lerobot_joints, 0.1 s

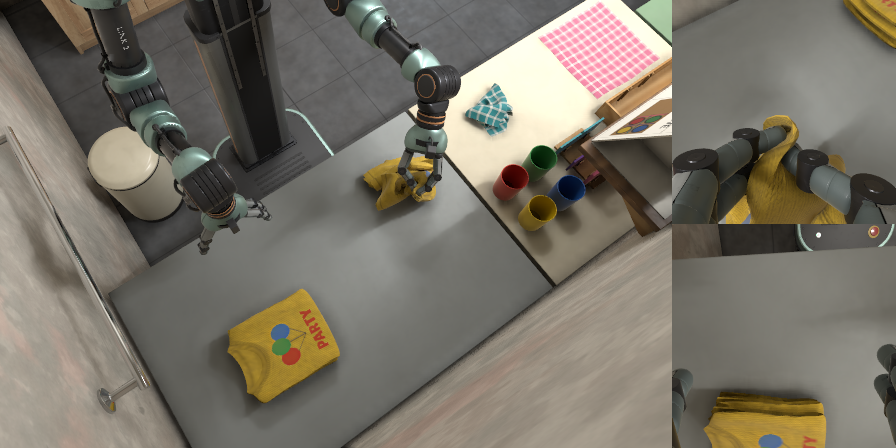R joints 2 11 113 12 -115 -85, 410 -281 201, 0 0 -100, 0 100 0, 126, tips 0 -75 146, 12 74 147, -12 74 147. L joints 1 -5 98 22 -70 45, 534 113 160, 46 -42 -78, -66 -75 1, 0, tips 0 4 143, 12 -6 146, -12 -10 146. Torso joints 874. Base. Camera 801 -300 1197, -27 19 -94, 56 83 1
{"right_j1.pos": 2.0, "right_j2.pos": 11.3, "right_j3.pos": 113.4, "right_j4.pos": 12.5, "right_j5.pos": -114.9, "right_j6.pos": -85.1, "right_grip.pos": 100, "right_thumb_x.pos": 0.0, "right_thumb_y.pos": -74.9, "right_thumb_z.pos": 145.6, "right_index_x.pos": 11.5, "right_index_y.pos": 73.6, "right_index_z.pos": 146.7, "right_middle_x.pos": -11.5, "right_middle_y.pos": 73.6, "right_middle_z.pos": 146.7, "left_j1.pos": 1.3, "left_j2.pos": -4.9, "left_j3.pos": 97.6, "left_j4.pos": 21.9, "left_j5.pos": -70.4, "left_j6.pos": 45.3, "left_grip.pos": 0, "left_thumb_x.pos": 0.0, "left_thumb_y.pos": 4.2, "left_thumb_z.pos": 142.7, "left_index_x.pos": 11.5, "left_index_y.pos": -6.3, "left_index_z.pos": 145.6, "left_middle_x.pos": -11.5, "left_middle_y.pos": -9.6, "left_middle_z.pos": 146.1, "t1.pos": 873.5, "forward.pos": 0.0, "left.pos": 0.0, "turn_left.pos": 0.0}

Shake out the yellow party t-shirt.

{"right_j1.pos": 2.0, "right_j2.pos": 11.3, "right_j3.pos": 113.4, "right_j4.pos": 12.5, "right_j5.pos": -114.9, "right_j6.pos": -85.1, "right_grip.pos": 100, "right_thumb_x.pos": 0.0, "right_thumb_y.pos": -74.9, "right_thumb_z.pos": 145.6, "right_index_x.pos": 11.5, "right_index_y.pos": 73.6, "right_index_z.pos": 146.8, "right_middle_x.pos": -11.5, "right_middle_y.pos": 73.6, "right_middle_z.pos": 146.8, "left_j1.pos": 0.4, "left_j2.pos": -3.9, "left_j3.pos": 103.8, "left_j4.pos": 26.3, "left_j5.pos": -73.2, "left_j6.pos": 45.1, "left_grip.pos": 0, "left_thumb_x.pos": 0.0, "left_thumb_y.pos": -9.8, "left_thumb_z.pos": 135.2, "left_index_x.pos": 11.5, "left_index_y.pos": 7.7, "left_index_z.pos": 139.1, "left_middle_x.pos": -11.5, "left_middle_y.pos": 5.4, "left_middle_z.pos": 139.6, "t1.pos": 873.5, "forward.pos": -0.1, "left.pos": 0.0, "turn_left.pos": 0.0}
